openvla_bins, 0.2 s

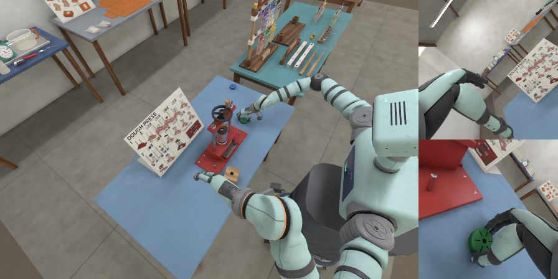R 224 -128 1277, 4 55 83, -94 -26 22, 47, tips 12 8 105, 18 67 105, 3 68 105. L 10 131 536, -29 31 91, 76 65 2, 81, tips 13 10 103, 18 -89 104, 3 -89 105. Base. Camera 1019, -5 -55 -83

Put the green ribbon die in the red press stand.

128 128 128 128 128 128 148 128 128 128 128 128 127 128 126 128 128 128 128 128 128 128 255 128 128 128 128 128 128 128 128 128 128 128 128
